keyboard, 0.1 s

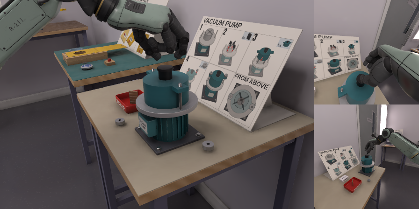R 13 161 624, 32 88 36, 93 -22 -28, 35, tips 20 30 148, 31 84 150, 8 84 149, -13 49 79. Base. Camera 405, -3 44 90, 100 6 0

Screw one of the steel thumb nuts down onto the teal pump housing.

> d5 r1 s4 k4 q5 z5
